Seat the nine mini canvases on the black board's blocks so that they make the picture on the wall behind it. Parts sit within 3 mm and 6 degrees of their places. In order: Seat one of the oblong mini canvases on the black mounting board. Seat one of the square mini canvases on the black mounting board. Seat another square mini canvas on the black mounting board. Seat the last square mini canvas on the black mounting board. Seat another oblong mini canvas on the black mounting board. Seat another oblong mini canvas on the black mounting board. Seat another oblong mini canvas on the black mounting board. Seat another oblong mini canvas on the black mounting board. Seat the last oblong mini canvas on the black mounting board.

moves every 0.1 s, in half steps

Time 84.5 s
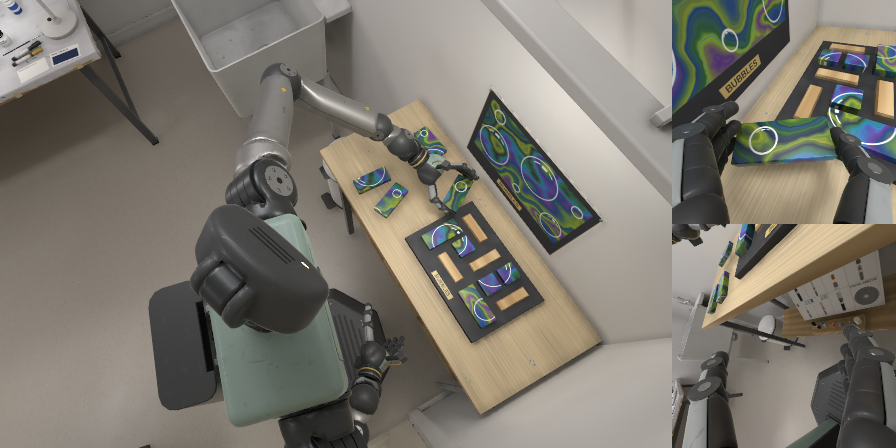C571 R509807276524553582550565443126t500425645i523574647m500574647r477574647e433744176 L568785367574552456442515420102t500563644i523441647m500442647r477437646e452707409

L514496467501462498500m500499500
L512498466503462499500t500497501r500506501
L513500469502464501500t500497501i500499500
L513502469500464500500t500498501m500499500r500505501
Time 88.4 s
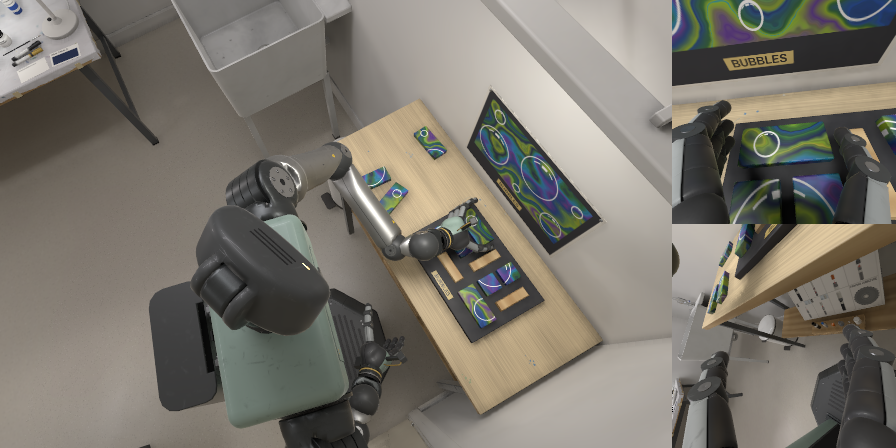C571 R509807276524553582550566443126t500425645i523574647m500574647r477574647e433744176 L581791345577551538536515408119t500570645i523433647m500433647r477432646e479745378

L449468525500526500500i500498500e429446583
L439476530500532500500m500499500e410432589
L433484530500536500500e407418586
L433490530500538500500
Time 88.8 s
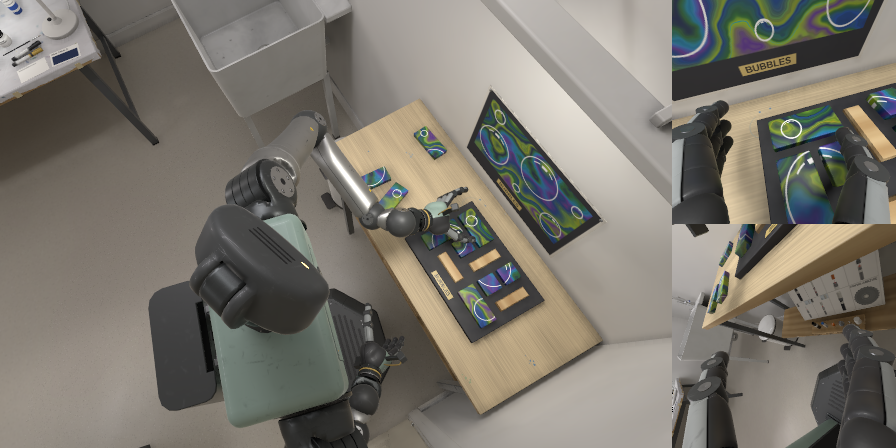C571 R509807276524553582550565443126t500425645i523574647m500574647r477574647e433744176 L569785351584551521515516402123t500571644i523430647m500431646r477431646e462731396

L433494528499538502500
L431496527499538502500
L431498529499538502500
L433500530499538502500
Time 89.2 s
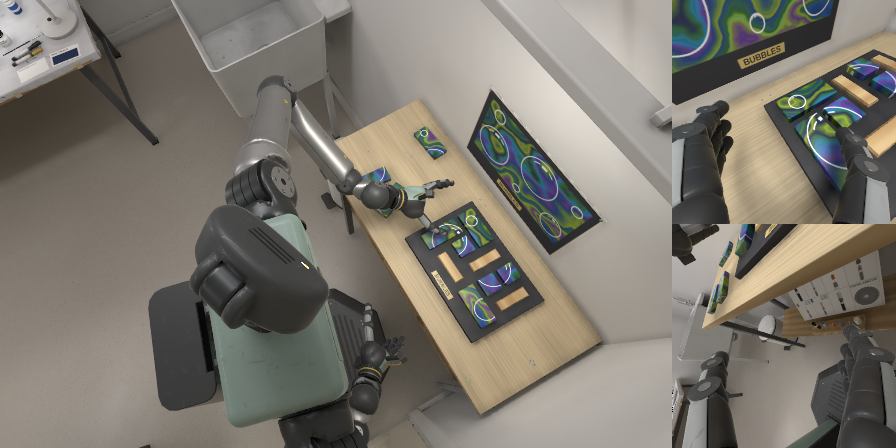C571 R509807276524553582550565443126t500425645i523574647m500574647r477574647e433744176 L557785356586551501491516402123t500571644i523431647m500431646r477431646e446711407

L435502530499538502500
L435504530499538502500
L435506528499536502500
L435510528499536502500
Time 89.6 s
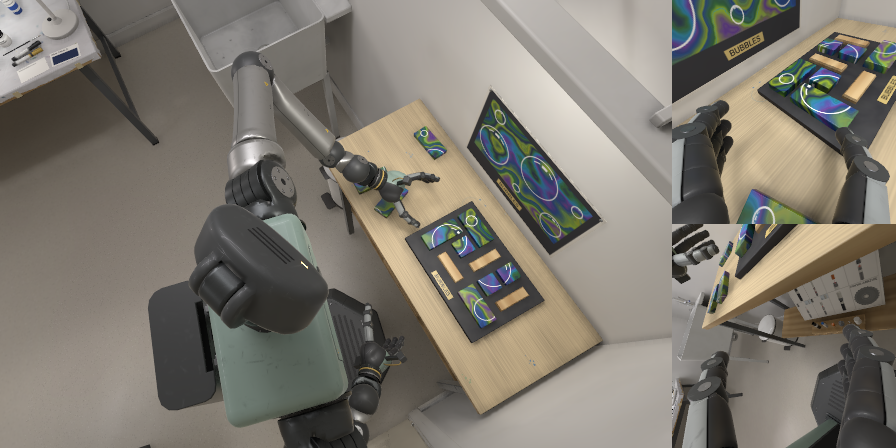C571 R509807276524553582550565443126t500425645i523574647m500574647r477574647e433744176 L542785362582552477464516408122t500571644i523431647m500431646r477431646e436695410

L435512528499536502500
L435512530499536502500
L442512527502534501500
L450512521502530501500
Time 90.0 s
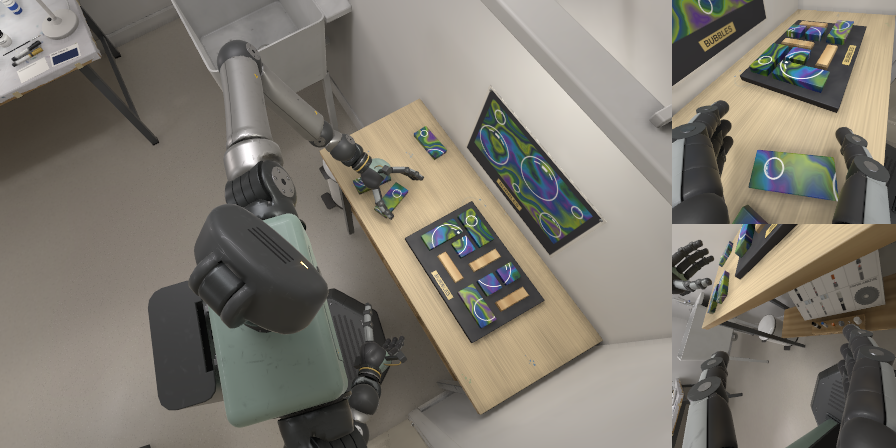C571 R509807276524553582550565443126t500425645i523574647m500574647r477574647e433744176 L528788368573553457441515421122t500571644i523431647m500431646r477431646e432687411

L463508515499522502500
L478504509499514502500
L488502504500508500500
L493500502
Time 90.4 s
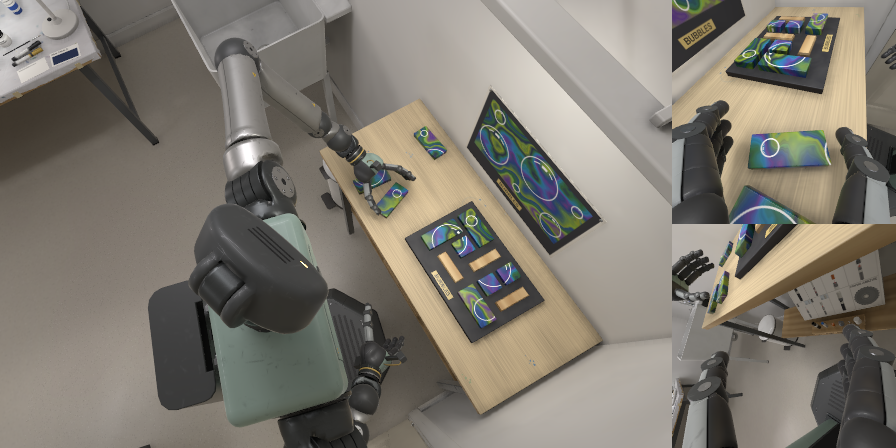C571 R509807276524553582550565443126t500425645i523574647m500574647r477574647e433744176 L521790371565554446430515430122t500571644i523431647m500431646r477431646e431686410

L496500499500502500500
hold
hold
hold
hold
